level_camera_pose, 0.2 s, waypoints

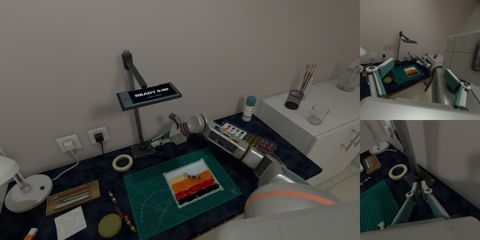R -125 701 696, -81 57 10, 13 0 99, 11. L -116 195 -84, 27 18 95, 96 -10 -26, 144. Camera 1512, 0 62 78, 100 0 0
R469675424419557510513500599011 L471549229527518595596490474144

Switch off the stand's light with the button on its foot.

R482671422419557510512500599051
